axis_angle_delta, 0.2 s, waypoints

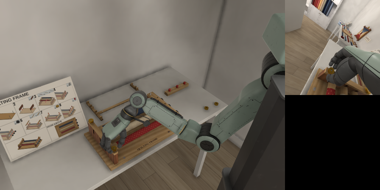R 135 549 948, -2 4 -100, -58 82 4, 30, tips 19 31 149, 31 80 150, 8 80 150, -13 49 79. Base. Camera -599 397 1871, 77 4 -63, 8 -100 4

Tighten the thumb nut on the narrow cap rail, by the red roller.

position: 0.1 0.2 -0.2; rotation: -0.60 0.79 0.11 0.2; gripper: 2.9; thumb: 0.0 0.0 0.0; index: 0.0 0.0 0.0; middle: 0.0 0.0 0.0; ring: 0.0 0.0 0.0
base: 0.0 0.0 0.0
